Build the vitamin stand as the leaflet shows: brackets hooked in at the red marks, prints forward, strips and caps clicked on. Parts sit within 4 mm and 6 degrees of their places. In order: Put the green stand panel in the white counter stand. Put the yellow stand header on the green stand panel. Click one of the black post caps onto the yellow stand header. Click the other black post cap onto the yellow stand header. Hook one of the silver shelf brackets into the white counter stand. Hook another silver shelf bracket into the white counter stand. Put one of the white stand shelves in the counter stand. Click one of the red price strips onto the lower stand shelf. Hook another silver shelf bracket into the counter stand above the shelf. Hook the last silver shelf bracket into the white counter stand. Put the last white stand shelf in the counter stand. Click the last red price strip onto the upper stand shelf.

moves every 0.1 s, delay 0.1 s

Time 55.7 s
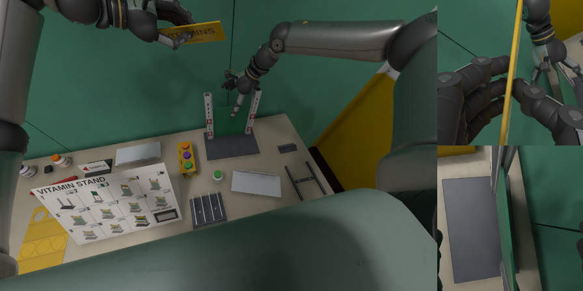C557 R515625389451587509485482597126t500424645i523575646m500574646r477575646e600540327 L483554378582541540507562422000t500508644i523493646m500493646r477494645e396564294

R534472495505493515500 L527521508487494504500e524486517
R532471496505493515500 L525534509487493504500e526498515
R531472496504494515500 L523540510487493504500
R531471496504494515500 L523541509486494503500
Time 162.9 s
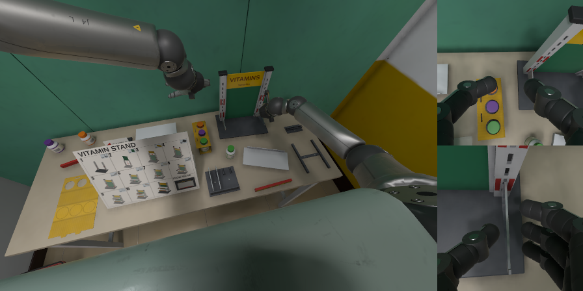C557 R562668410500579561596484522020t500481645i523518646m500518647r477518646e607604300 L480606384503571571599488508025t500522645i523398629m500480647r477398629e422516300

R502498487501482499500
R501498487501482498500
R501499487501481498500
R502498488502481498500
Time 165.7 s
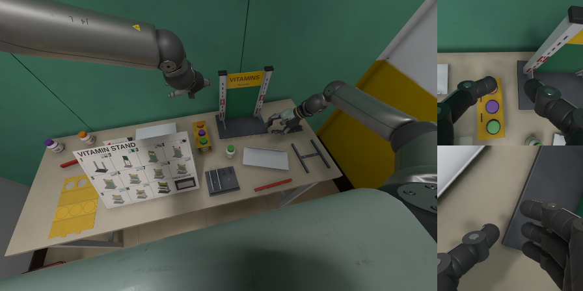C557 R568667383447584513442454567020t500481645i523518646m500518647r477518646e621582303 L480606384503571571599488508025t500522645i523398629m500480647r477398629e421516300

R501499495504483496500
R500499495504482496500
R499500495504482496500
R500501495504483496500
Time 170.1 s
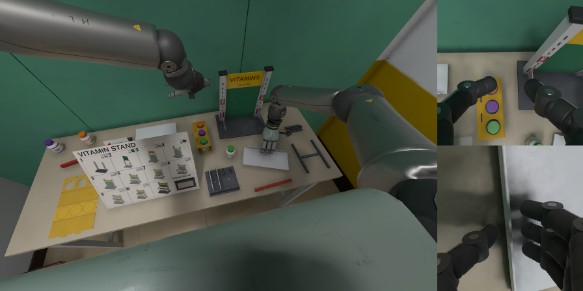C557 R562690366498597477489477403020t500481645i523518646m500518647r477518646e591576327 L480606384503571571599488508025t500522645i523398629m500480647r477398629e422516300

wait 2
Rt500504500i500497500m500496500r500497500
Rt500506500i500496500m500495500r500495500
Ri500496500m500495500
Rt500506500i500496500m500495500r500495500
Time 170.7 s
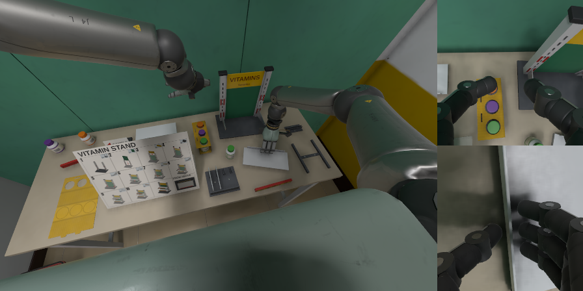C557 R562690366498597477489477403013t500484645i523515646m500515647r477515647e591576327 L480606384503571571599488508025t500522645i523398629m500480647r477398629e422516300

Rt500506500i500496500m500495500r500495500
Rt500506500i500496500m500495500r500495500
Rt500506500i500495500m500495500r500495500
Rt500500499i500495500m500495500r500495500
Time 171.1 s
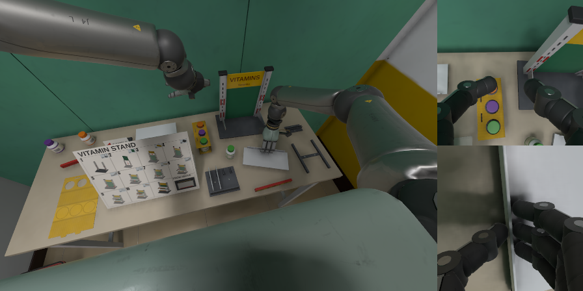C557 R563690366498597477489477403002t500490645i523511646m500509647r477510647e591576327 L480606384503571571599488508025t500522645i523398629m500480647r477398629e422516300

R499495498i500495500m500499499r500495500
R499489499t500509496i500497499m500496498r500496498
R499483499t500525488i500491496m500489495r500491495
R499477498t500536477i500485491m500482491r500484491
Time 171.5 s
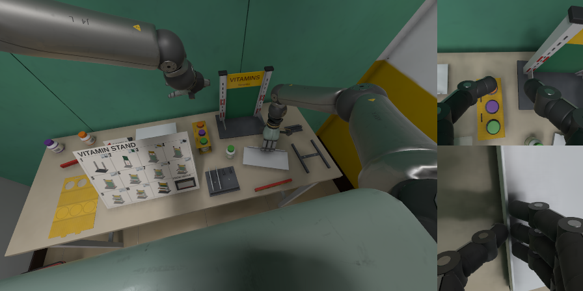C557 R563687366498597477489477403000t500490645i523508647m500507646r477507647e592575327 L480606384503571571599488508025t500522645i523398629m500480647r477398629e422516300

R499473498t500536474i500481489m500479489r500480489
R499473498t500534475i500479488m500478488
R499476498m500477488e503486501
R498480499t500533476r500479488e499485503
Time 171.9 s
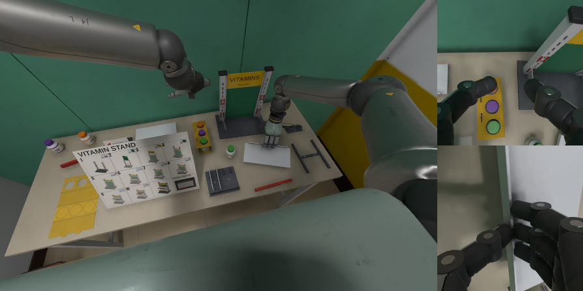C557 R563677366498597478489478403000t500494644i523509647m500508647r477508647e597569327 L480606384503571571599488508025t500522645i523398629m500480647r477398629e422516300

R499485499e497488504
Re496495503
hold
hold
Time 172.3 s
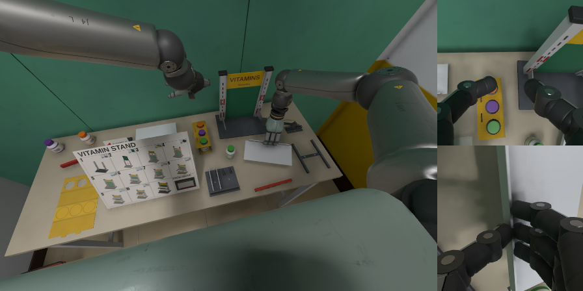C557 R563672366498597477489477403000t500494644i523509647m500508647r477508647e598564327 L480606384503571571599488508025t500522645i523398629m500480647r477398629e422516300

hold
hold
hold
R498499498
hold
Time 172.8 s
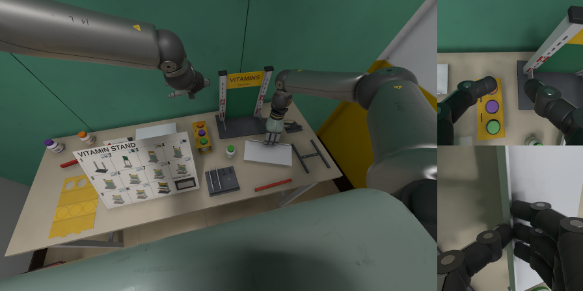C557 R563672366498597477489477403000t500494644i523509647m500508647r477508647e598564327 L480606384503571571599488508025t500522645i523398629m500480647r477398629e422516300

R499498498t500532477i500478488r500478488
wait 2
R500504499498500501500
R500510500495500501500
R500515501493500500500
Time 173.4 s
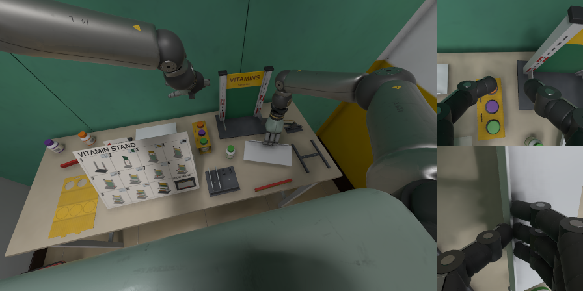C557 R562673366497597476489476403000t500494644i523509647m500508647r477508647e597565327 L480606384503571571599488508025t500522645i523398629m500480647r477398629e422516300

R500519501492500500500
R500520500492500500500
R500519500492500500500e440526507
R500514500495500500500
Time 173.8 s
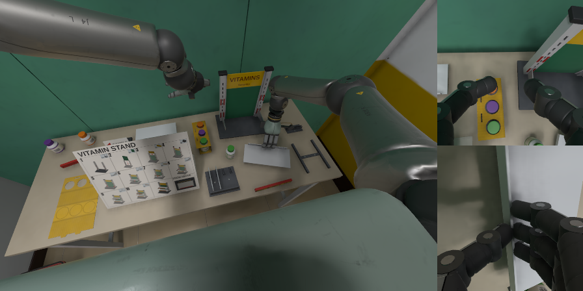C557 R563682367497594465489465407000t500494644i523509647m500508647r477508647e582573331 L480606384503571571599488508025t500522645i523398629m500480647r477398629e422516300

R499507501
R500505498500499499500
R500503497
Rt500531478
